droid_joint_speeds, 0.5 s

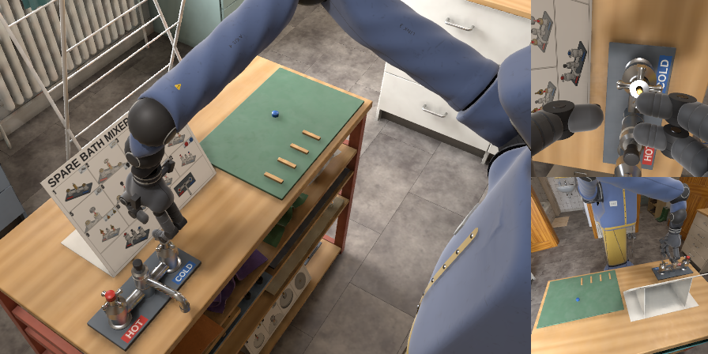R joints 114 5 -113 92 -67 17 1, 782 143 168, 11 1 -99, -99 6 -11, 27, tips 0 -26 159, 15 24 160, -15 24 160. Torso joints 689. Base. Camera 175 694 1192, 33 -59 -74, -88 -48 -1

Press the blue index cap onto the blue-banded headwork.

[0.03, 0.44, -0.12, 0.27, 0.03, -0.05, -0.21, 0.82, 0.000, 0.000, 0.000, 0.000, 0.000, 0.000, 0.000, 0.000, 0.000, -0.001, 0.000, 0.000, 0.000]
